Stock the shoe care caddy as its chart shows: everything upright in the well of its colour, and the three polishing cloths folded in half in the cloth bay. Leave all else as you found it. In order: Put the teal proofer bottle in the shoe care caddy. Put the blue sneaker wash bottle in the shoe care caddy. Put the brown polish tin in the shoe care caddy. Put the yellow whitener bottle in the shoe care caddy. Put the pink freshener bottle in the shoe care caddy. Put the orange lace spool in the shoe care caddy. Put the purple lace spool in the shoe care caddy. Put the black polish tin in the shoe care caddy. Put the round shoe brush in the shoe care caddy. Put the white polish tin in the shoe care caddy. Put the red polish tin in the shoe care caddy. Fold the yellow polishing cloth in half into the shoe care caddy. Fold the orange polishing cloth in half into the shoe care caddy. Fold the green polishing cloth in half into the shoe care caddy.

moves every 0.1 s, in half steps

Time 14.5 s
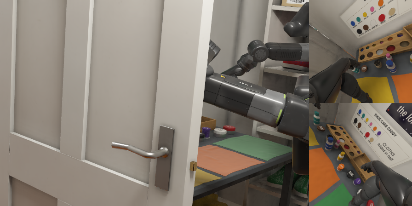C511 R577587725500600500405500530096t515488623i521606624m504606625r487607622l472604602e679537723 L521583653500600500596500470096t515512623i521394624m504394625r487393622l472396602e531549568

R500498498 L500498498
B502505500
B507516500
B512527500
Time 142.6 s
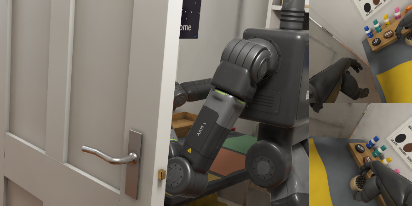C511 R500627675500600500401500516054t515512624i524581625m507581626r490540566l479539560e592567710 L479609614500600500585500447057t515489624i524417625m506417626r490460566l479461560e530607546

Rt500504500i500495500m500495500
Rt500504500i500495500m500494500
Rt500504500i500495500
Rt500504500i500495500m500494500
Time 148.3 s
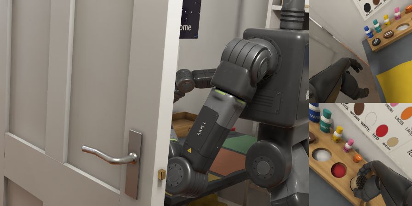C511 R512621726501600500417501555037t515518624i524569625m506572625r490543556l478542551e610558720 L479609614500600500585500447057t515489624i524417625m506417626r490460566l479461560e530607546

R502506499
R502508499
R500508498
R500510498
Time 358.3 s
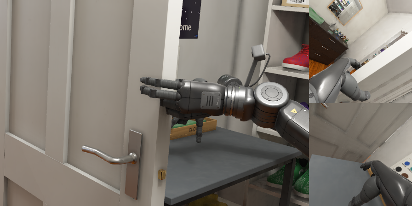C511 R533604636477597495405476480096t515487623i524606624m506606625r490541566l479539560e635596659 L509542504427500569569500573075t515498624i524408626m507408625r490460566l478461560e620573447

hold
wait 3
L503498497
hold
hold
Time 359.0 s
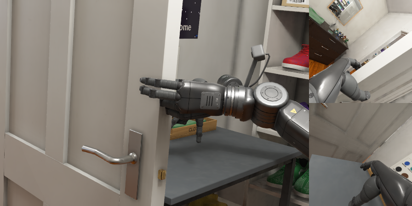C511 R533604636477597495405476480096t515487623i524606624m506606625r490541566l479539560e635596659 L509542503427500569569500573075t515498624i524408626m507408625r490460566l478461560e620573447

hold
Lt500498500i500502500m500503500
Lt500492500i500508500m500508500
Lt500488500i500511500m500512500
Lt500489500i500511500m500512500
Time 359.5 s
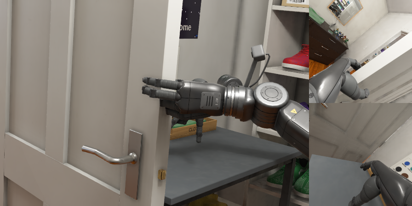C511 R533604636477597495405476480096t515487623i524606624m506606625r490541566l479539560e635596659 L509542503427500569569500573058t515489625i524417626m506417625r490460566l478461560e620573447

Lt500490500i500511500m500512500
Lt500490500i500512500m500512500
Lt500491500i500512500m500511500
Lt500491500i500506500m500505500
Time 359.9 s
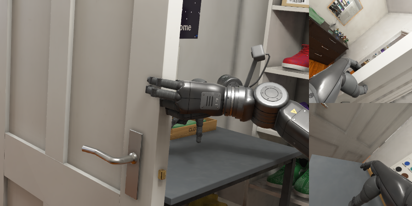C511 R533604636477597495405476480096t515487623i524606624m506606625r490541566l479539560e635596659 L509542503427500569569500573037t515481625i524429626m507429626r490460566l478461560e620573447

Lt500499499i500502499m500502499l501500499
Lt500493498i499503499m500503498r500499498l501500498
Lt501488497i499506498m499506497r500500497l501500497
Lt501485497i499507499m499507498
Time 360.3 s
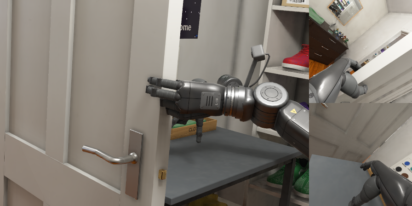C511 R533604636477597495405476480096t515487623i524606624m506606625r490541566l479539560e635596659 L509542503427500569569500573036t515480624i524429625m506429625r490460564l479461558e620573447

Li499508498m500507498r500500497l501500497
Lr500500497
Ll501500498
Li499507499r500500497l500500498
hold
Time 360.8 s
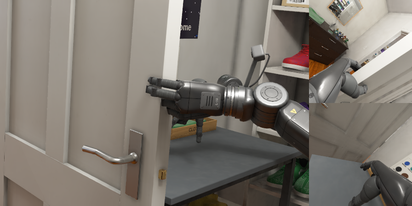C511 R533604636477597495405476480096t515487623i524606624m506606625r490541566l479539560e635596659 L509542503427500569569500573035t515480624i524430625m507429625r490460561l479461555e620573447

Lm499507498r500499497l500500498
L504496501
L505496503r500499498l500499498
L509496506
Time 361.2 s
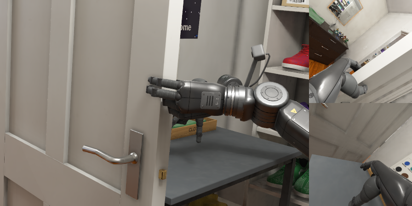C511 R533604636477597495405476480096t515487623i524606624m506606625r490541566l479539560e635596659 L510542503427500569569500573036t515480624i523429626m506429625r490459558l479460552e620573447

L512498509500498500500
L516498512r500499499l500499499e500500500
L517498514500498500500
L517496514500498500500
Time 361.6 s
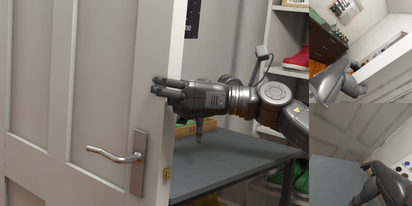C511 R533604636477597495405476480096t515487623i524606624m506606625r490541566l479539560e635596659 L512542506426500568568500574035t515480624i523429626m506429625r490459557l478459551e620574447

L517498516500496500500r499499499l500499499
L519498517500496500500
L520498519500496500500
L522496521
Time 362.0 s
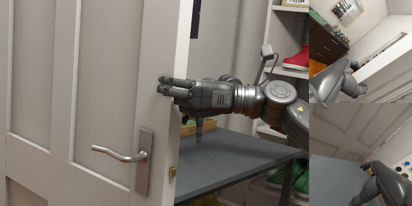C511 R533604636477597495405476480096t515487623i524606624m506606625r490541566l479539560e635596659 L515542509424500565565500576035t515480624i523429626m506429625r490458556l478458551e620575448

L520496521500496500500
L520498521
L520498521500496500500
L520498521500496500500
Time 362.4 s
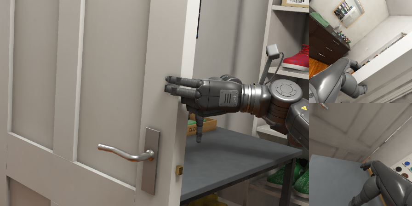C511 R533604636477597495405476480096t515487623i524606624m506606625r490541566l479539560e635596659 L519542512423500564564500577035t515480624i523429626m506429625r490458556l478458551e619577450

L519498523500496500500
L518498521500496502500e494504509
L517498523
L516498520500496500500
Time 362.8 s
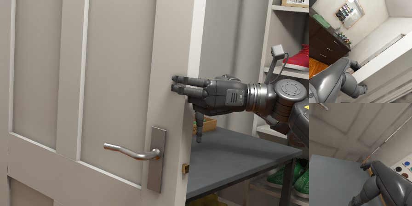C511 R533604636477597495405476480096t515487623i524606624m506606625r490541566l479539560e635596659 L522542516421500562562500579035t515480624i523429626m506429625r490458556l478458551e618578452

L516496520
L514498520500496500500
L512498517
L510498517
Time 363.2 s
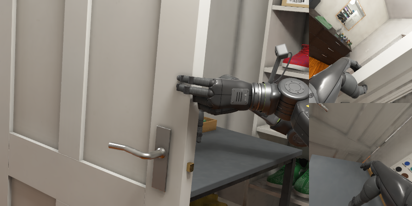C511 R533604636477597495405476480096t515487623i524606624m506606625r490541566l479539560e635596659 L525542519420500560560500580035t515480624i523429626m506429625r490458556l478458551e617580454

L509498514500498500500
L507498512
L504498511
L502498509
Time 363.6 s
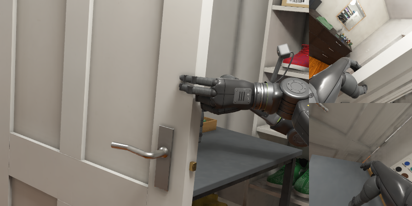C511 R533604636477597495405476480096t515487623i524606624m506606625r490541566l479539560e635596659 L526542520419500559559500581035t515480624i523429626m506429625r490458556l478458551e617580455

hold
hold
hold
L499498504
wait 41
Lt501490498i500506498m500504499r500499500
Lt500497500i500502500m500501500r500499500
Lt500501500i500499500m500499500r500501500
Lt500501500i500498500m500499500r500501500
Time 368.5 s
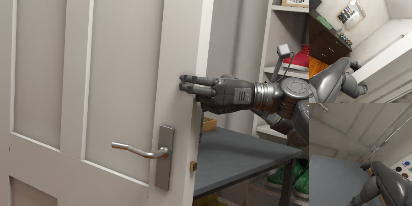C511 R533604636477597495405476480096t515487623i524606624m506606625r490541566l479539560e635596659 L526542521419500559559500581038t515481624i524428626m506428625r490458556l478458551e616580456

Lt500502500i500498500m500498500
Lt500502500i500498500m500498500
Lt500506500i500493500m500493500r500500502l500501501
Lt500511500i500488500m500488500l500501503
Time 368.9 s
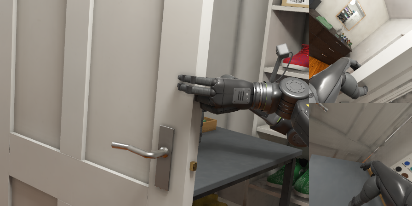C511 R533604636477597495405476480096t515487623i524606624m506606625r490541566l479539560e635596659 L526542521419500559559500581047t514485624i524423626m506423625r490458557l478459551e616580456

Lt500515500i500484500m500484500r500501506l501502506
Lt500511500r500501504l501501504
hold
Lr500500502l500500502
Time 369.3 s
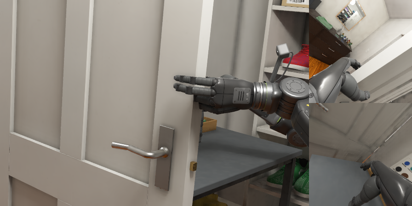C511 R533604636477597495405476480096t515487623i524606624m506606625r490541566l479539560e635596659 L526542521419500559559500581073t514498624i524409626m506409625r490459562l478460556e616580456

hold
Lr500500502
Lr500500502l500500502
Lr500500502
Lr500500502
Lr500500502l501500501
L505498497t501505500i500494500m500494500
L508498494t501511500i500489500m500489500l501501501
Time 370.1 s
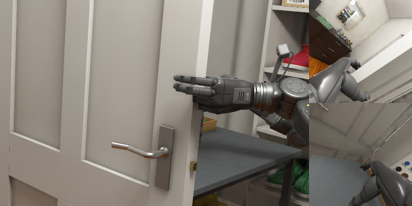C511 R533604636477597495405476480096t515487623i524606624m506606625r490541566l479539560e635596659 L526542521419500559559500581079t515500624i524406626m506406625r490459566l479460559e616580456

L513498487t501514499i500487499m500485500
L521498482500502500500
L526498475t500504499i500496499e524492469
L532496470e528486461
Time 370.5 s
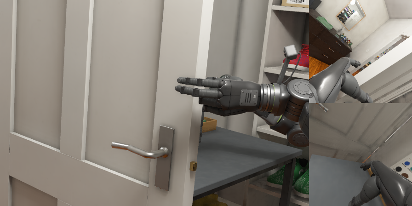C511 R533604636477597495405476480096t515487623i524606624m506606625r490541566l479539560e635596659 L530542517420500560560500580096t515512623i524395625m506394625r490459566l479461560e619580452

L535496463500502500500e537488455
L541498458500504500500e546490451
L546498453500504500500e553486447
L548498454500504500500e558480444
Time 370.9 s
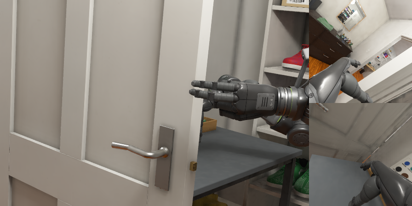C511 R533604636477597495405476480096t515487623i524606624m506606625r490541566l479539560e635596659 L538542509421500561561500579096t515512623i524395624m506394625r490459566l479461560e628577443

L545498457500504500500
L540498462500504500500
L534498467e548492468
L529498472500502500500e540498477
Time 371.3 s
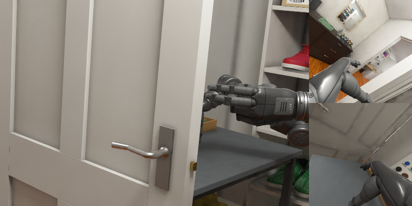C511 R533604636477597495405476480096t515487623i524606624m506606625r490541566l479539560e635596659 L545542502422500563563500578096t515512623i524395624m506394625r490459566l479461560e638574434

L523498479e533502483
L518498486e523502489
L510496492500502502500e515502495
L505498497e507502497
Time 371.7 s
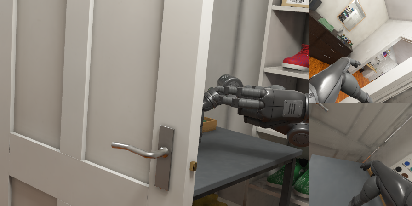C511 R533604636476597495405476480096t515487623i524606624m506606625r490541566l479539560e635596659 L548542499423500564564500577096t515512623i524395624m506394625r490459566l479461560e643574431

hold
hold
hold
hold
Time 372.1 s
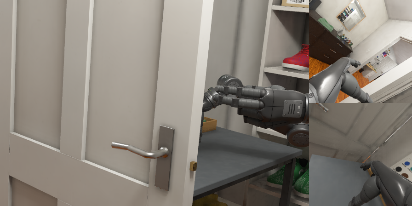C511 R533604636477597495405476480096t515487623i524606624m506606625r490541566l479539560e635596659 L548542499423500564564500577096t515512623i524395624m506394625r490459566l479461560e644574431

hold
hold
hold
hold
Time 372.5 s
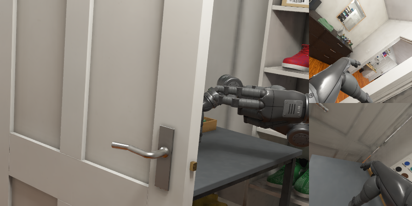C511 R533604636477597495405476480096t515487623i524606624m506606625r490541566l479539560e635596659 L548542499423500564564500577096t515512623i524395624m506394625r490459566l479461560e643574431

hold
hold
hold
hold
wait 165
done
